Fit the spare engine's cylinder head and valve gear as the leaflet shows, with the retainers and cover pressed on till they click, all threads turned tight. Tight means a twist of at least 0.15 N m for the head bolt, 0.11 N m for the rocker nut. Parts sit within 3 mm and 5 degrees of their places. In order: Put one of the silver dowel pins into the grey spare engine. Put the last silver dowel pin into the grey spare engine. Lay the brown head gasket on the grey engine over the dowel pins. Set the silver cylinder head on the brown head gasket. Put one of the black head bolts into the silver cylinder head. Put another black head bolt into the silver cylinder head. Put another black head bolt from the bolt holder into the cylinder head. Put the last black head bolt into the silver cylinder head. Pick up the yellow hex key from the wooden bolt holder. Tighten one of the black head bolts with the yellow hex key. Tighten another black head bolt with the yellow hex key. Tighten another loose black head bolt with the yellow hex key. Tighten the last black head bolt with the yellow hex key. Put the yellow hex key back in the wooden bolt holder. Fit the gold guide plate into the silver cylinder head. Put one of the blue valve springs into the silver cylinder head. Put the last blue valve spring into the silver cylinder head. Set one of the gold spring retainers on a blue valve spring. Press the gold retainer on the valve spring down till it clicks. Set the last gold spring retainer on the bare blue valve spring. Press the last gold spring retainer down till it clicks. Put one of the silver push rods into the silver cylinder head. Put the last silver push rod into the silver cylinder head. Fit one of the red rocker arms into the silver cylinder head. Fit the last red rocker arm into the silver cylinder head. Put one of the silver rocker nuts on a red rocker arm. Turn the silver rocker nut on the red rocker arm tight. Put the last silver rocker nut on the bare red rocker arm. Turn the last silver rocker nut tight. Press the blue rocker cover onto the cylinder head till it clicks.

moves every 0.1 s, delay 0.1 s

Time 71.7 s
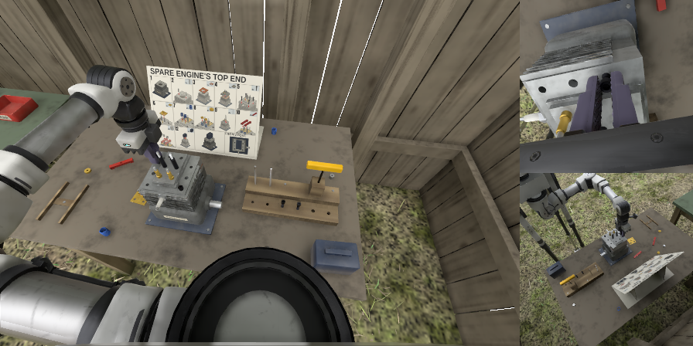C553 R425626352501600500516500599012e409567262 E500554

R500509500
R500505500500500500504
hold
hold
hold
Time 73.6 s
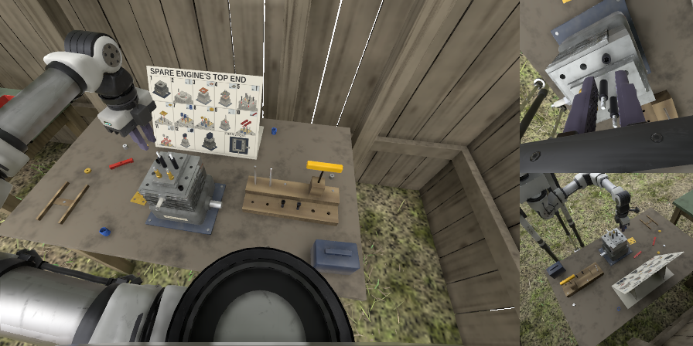C553 R426603351500600500551500586020e411556263 E500554

R533445494500549500500e509468503
R549459492500549500500e508475506
R560476490500546500500e505490510
R565492489500541500500e503500515
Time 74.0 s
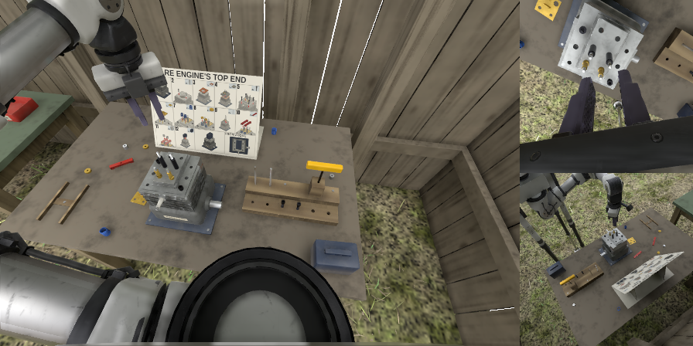C553 R443586349500600500593500537026e413547265 E500554

R566507489500535500500e503505519
R565518489500529500500e503508522
R562528490500522499500e504511525
R558535491500516499500e505512527
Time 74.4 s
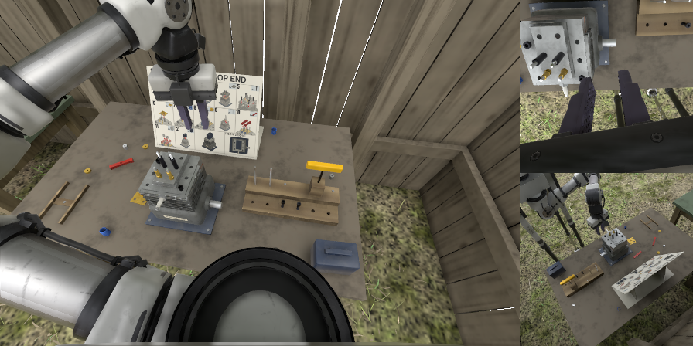C553 R469591344499600500600501496026e415550274 E500554

R554542492500511499500e506513528
R550547492500507500500
R547551492500504500500
R545552493
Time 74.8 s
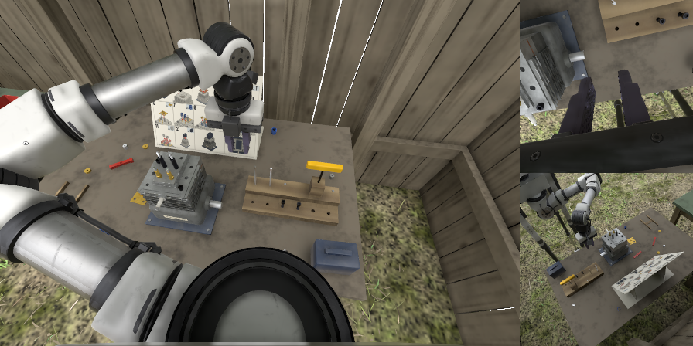C553 R489609341499600500599501484026e418555286 E500554

R544553493
R543553494
R542553493
R539551494
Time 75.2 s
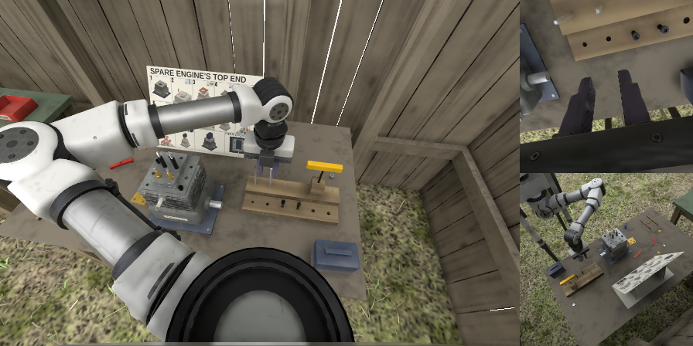C553 R505628339500600500599500483026e423560297 E500554

R530546495
R518540497
R507532499
R502524500
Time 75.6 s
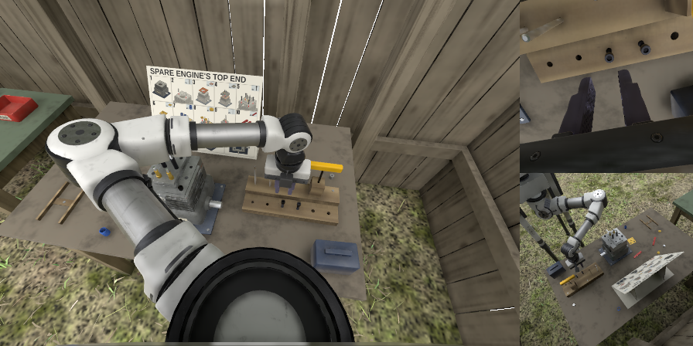C553 R515647337500600500599500483026e431571309 E500554

R500515501
R500507500
hold
R500500500
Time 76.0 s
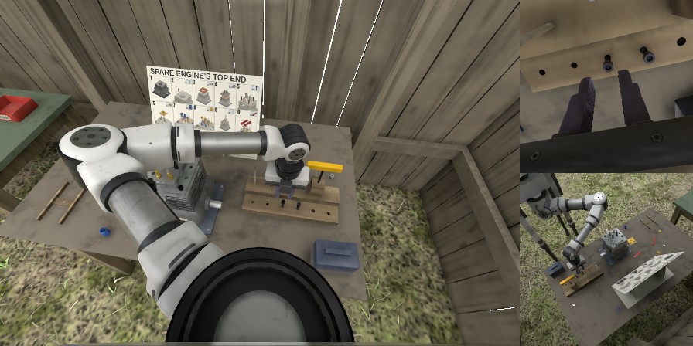C553 R516651337500600500599500483026e431573310 E500554

hold
R500501500
R501504500
R501510500
R502519500500499500500
R501525500
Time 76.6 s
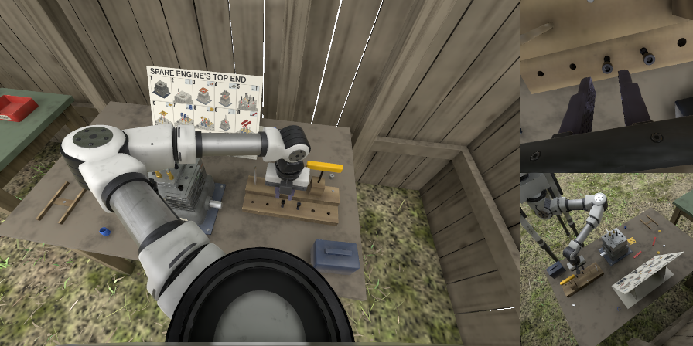C553 R516654337500600500599500483026e431575311 E500554

R501523500e503517502
R500516500
hold
R500502501
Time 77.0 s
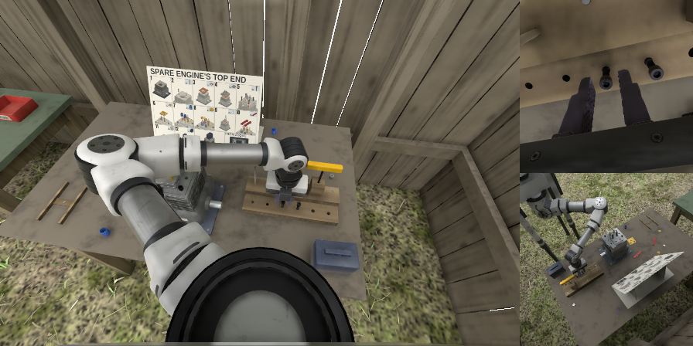C553 R516662337500600500599500484026e432580311 E500554

R500500501
R500500500500500500494
hold
R500500500
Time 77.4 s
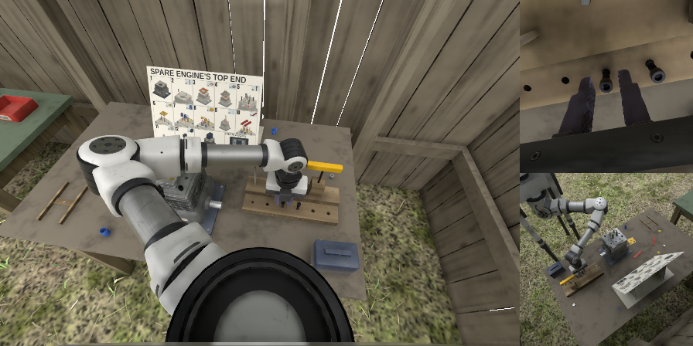C553 R516662337500600500599500484026e432580311 E500554

R500500500500500500494
hold
R500500500500500500495
hold
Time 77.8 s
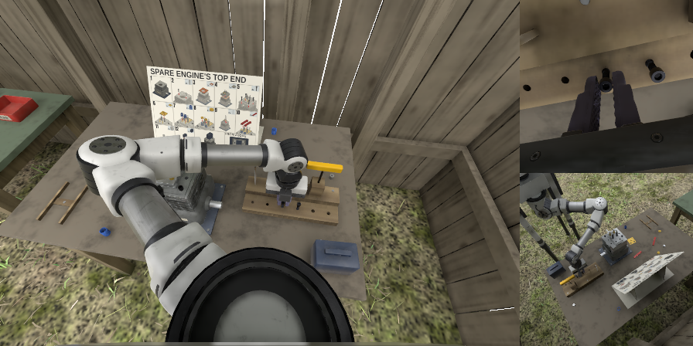C553 R516662337500600500599500484015e432580311 E500554

R500500500500500500496
R500500500
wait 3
R500494500
R500485500
R500472500
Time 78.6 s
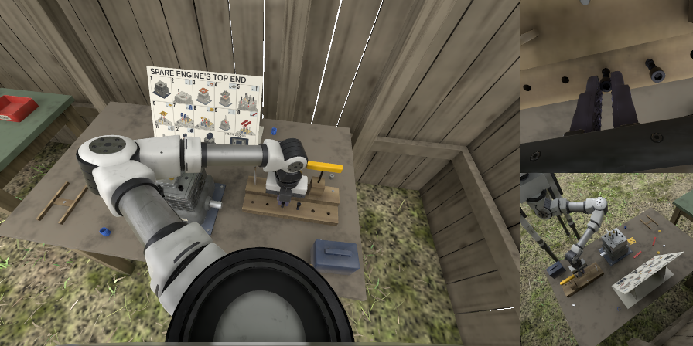C553 R516661337500600500599500484012e432578311 E500554

R500463500
R498464500499499500500
R495470500499497500500
R483475503500489500500
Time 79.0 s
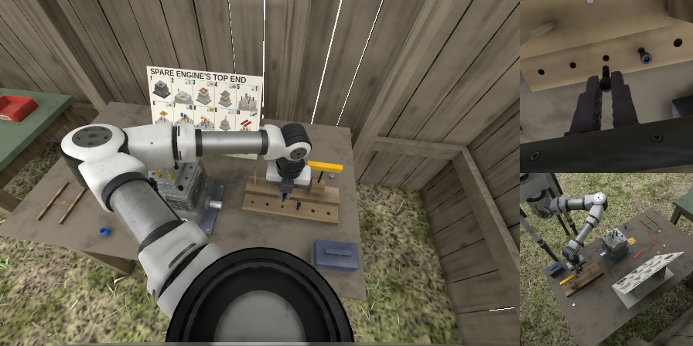C553 R516647337500600500599500485012e430571309 E500554

R470477505500480500500
R454477507500470500500e473490462
R445477508500463500500
R440477510500460500500
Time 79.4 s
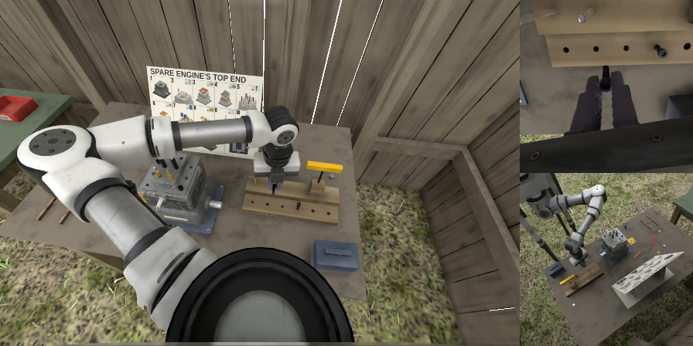C553 R502638339500600500599500516012e421566295 E500554

R439477510500460501500
R439477510500460501500
R439476510500459500500
R440476510500460500500
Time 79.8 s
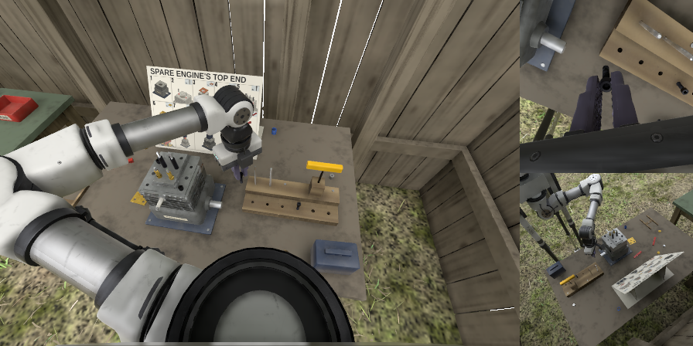C553 R478629343500600500575500566012e413560277 E500554

R441477509500461500500
R447480508500465500500
R456483507500470500500
R469488505500479501500
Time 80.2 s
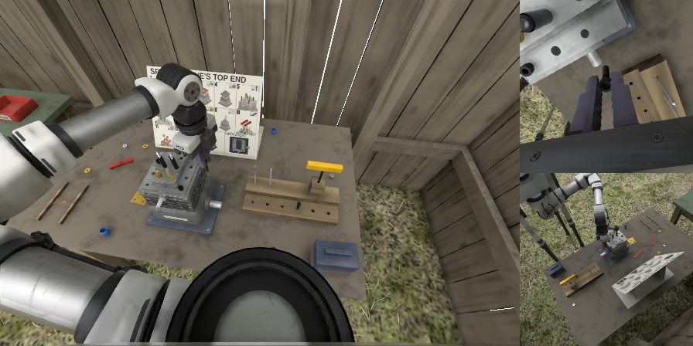C553 R456620346501600500532500595012e411555266 E500554

R481492503500487501500
R491497502
R497499501500498500500
hold
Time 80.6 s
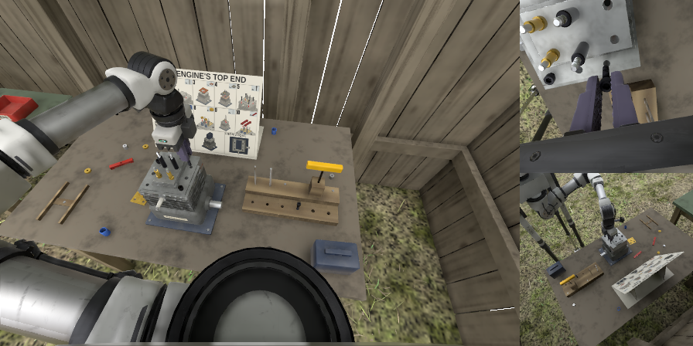C553 R449617347500600500516500599012e411554265 E500554

hold
R501504500
R501508501
R500511501
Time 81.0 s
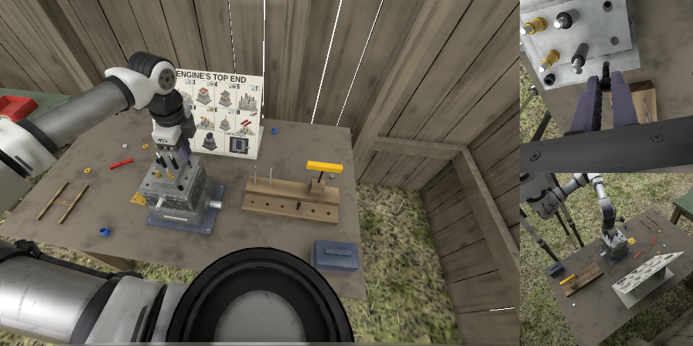C553 R449618347500600500516500599012e411555265 E500554

R500511501
R500513500
R500515500
R500515500
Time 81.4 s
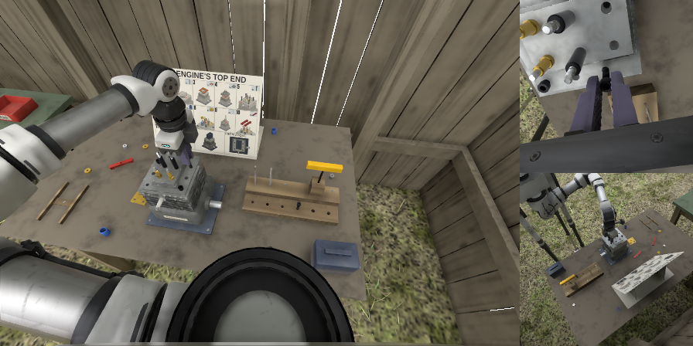C553 R449623348500600500516500599012e411557265 E500554

R500513500
R500511500
R500509500
hold
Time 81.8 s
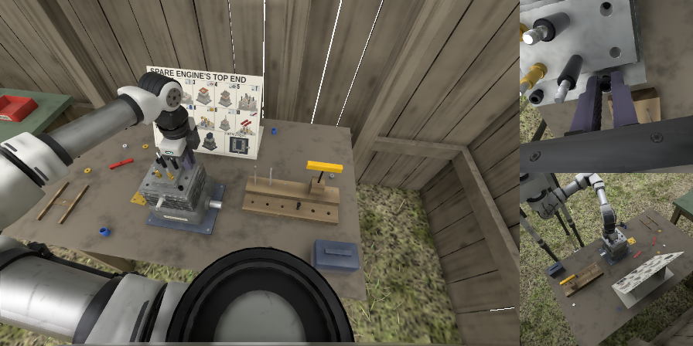C553 R449627348500600500516500599012e411559266 E500554

hold
R499503501500500500510
R499503501500500500508
hold
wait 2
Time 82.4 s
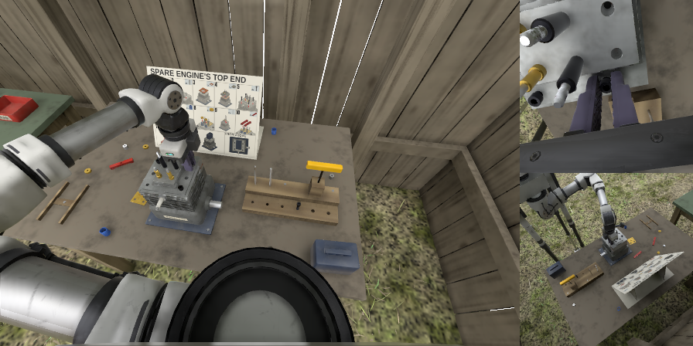C553 R449628348500600500516500599018e410559266 E500554

hold
R500499500
R500494500
R500486500500500500506
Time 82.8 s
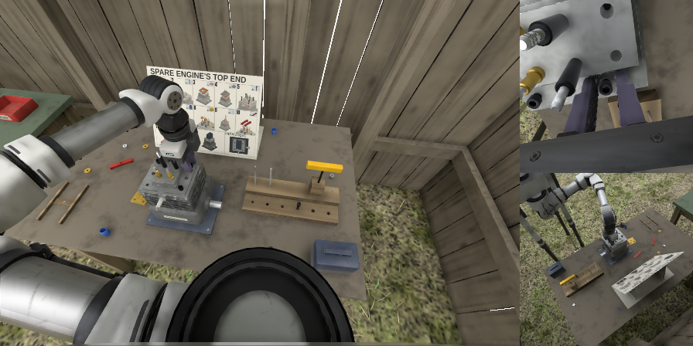C553 R449629348500600500516500599020e411559266 E500554

R500477500500503500500
R502473499500507500500
R507478497500513500500
R515486493500518500500
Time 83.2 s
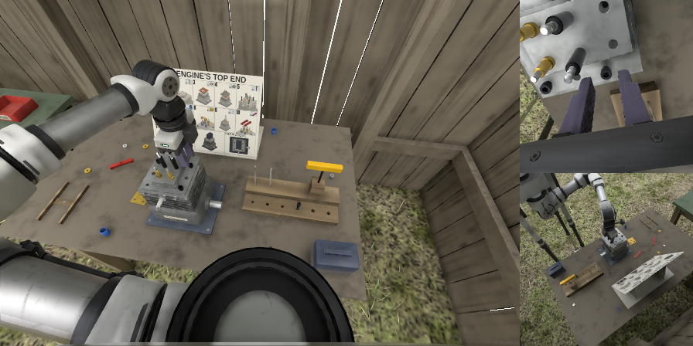C553 R450619347500600500525500597026e411555265 E500554

R528492486500526500500
R541494480500534500500
R553497475500541500500
R559499472500544500500
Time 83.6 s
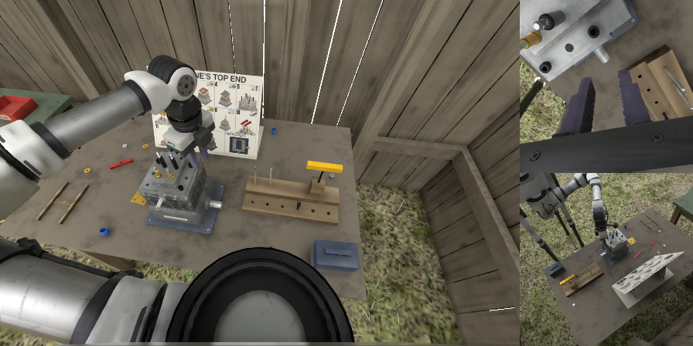C553 R464616340500600500564500577026e412555266 E500554

R561500471499545500500
R562502472499545500500
R563505475499543500500
R564510479500540499500
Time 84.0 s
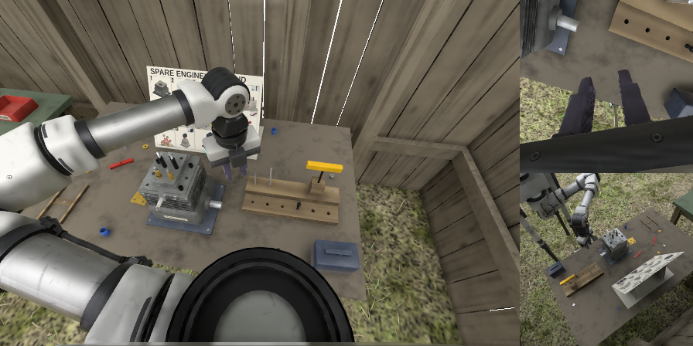C553 R489617329499600500597501526026e415556278 E500554

R563517487500534499500
R561525496499528499500
R556534507499518500500
R549540516500509500500
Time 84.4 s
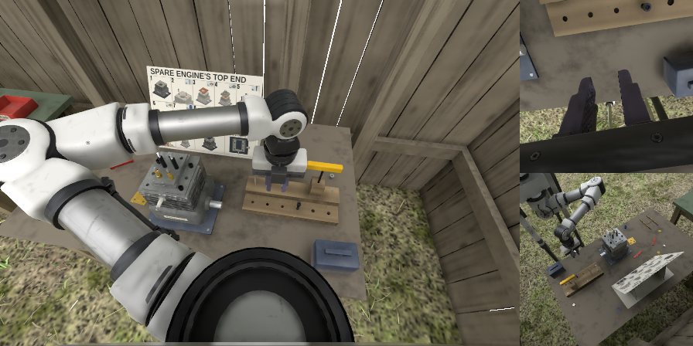C553 R513626327500600499599500486026e427560303 E500554

R541543521
R533542520
R522538514
R511533508
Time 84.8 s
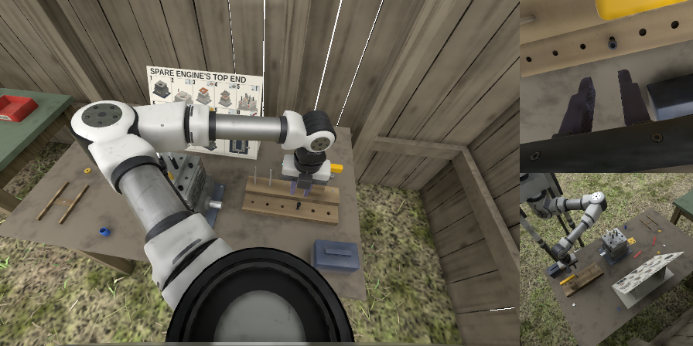C553 R527643334499600499599500483026e439568318 E500554

R503526504
R500520502
R499511501
hold
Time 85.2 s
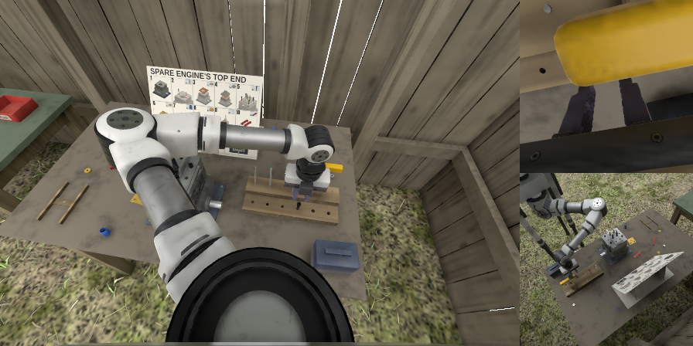C553 R528651335500600500599500484026e441572319 E500554

hold
hold
R501505500
R502510500e501510502
R502519500
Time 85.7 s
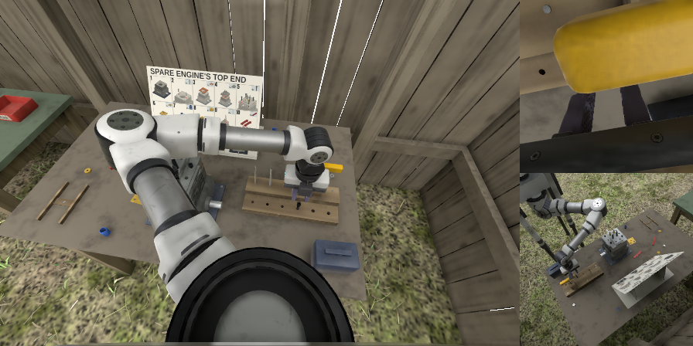C553 R528652335500600500599500484026e441574320 E500554

R501524500
R501523500
R500516500
R500508500
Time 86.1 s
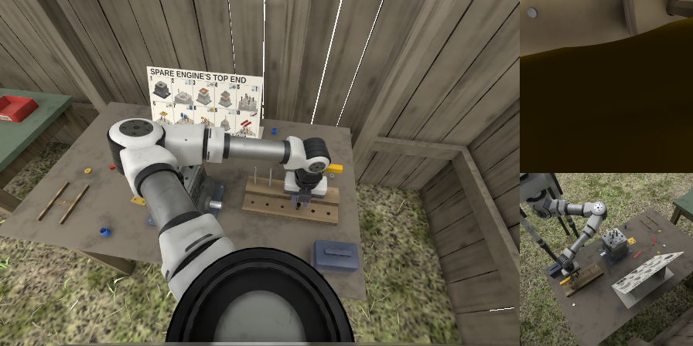C553 R529661335500600500599500484026e442579320 E500554

hold
hold
R500500500500500500494
hold
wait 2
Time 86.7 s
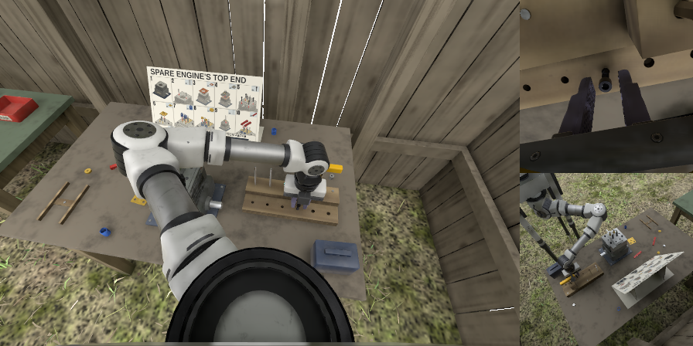C553 R529662335500600500599500484026e442580320 E500554

R500500500500500500494
hold
R500500500500500500495
hold
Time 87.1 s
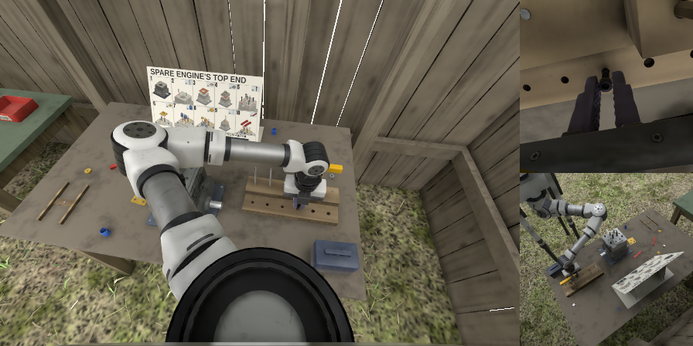C553 R529662335500600500599500484012e442580320 E500554

R500500500500500500496
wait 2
R500492500
R500483500
R500469500
